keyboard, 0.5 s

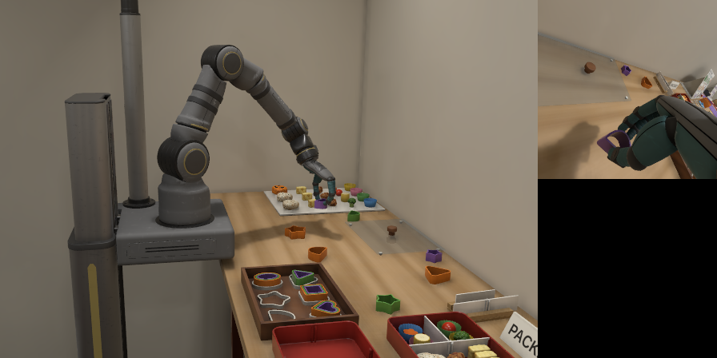R 159 437 1538, -1 100 0, 70 1 -71, 22, tips 13 20 105, 18 55 106, 3 55 105. Base. Camera 547, 0 24 97, 100 -1 0

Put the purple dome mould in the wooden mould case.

> d67 s92 q9 x15
